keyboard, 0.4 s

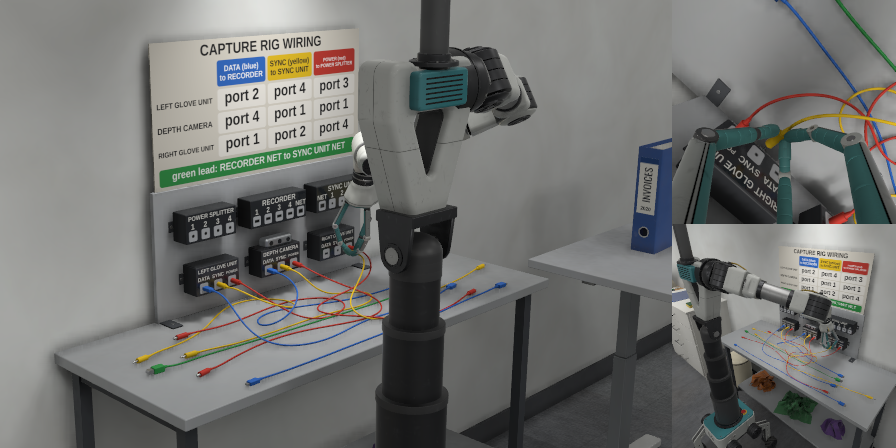R 48 757 2542, -11 97 22, -51 13 -85, 5, tips 0 -13 198, 2 5 195, -6 5 197. Base. Camera 843, 0 26 97, 100 -1 0

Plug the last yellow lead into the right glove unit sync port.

> a1 f1 w2 z8
